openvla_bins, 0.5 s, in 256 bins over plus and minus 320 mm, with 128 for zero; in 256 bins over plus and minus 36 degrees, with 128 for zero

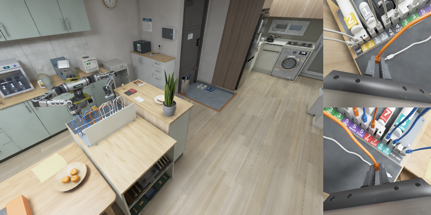R -902 126 1590, 35 86 37, 4 38 -93, 13. L -619 -51 1826, 32 90 29, -95 31 9, 13. Base. Camera 1151, 0 -80 -60

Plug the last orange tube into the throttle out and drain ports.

129 131 120 138 190 101 1 118 137 111 68 95 107 0 128 128 128
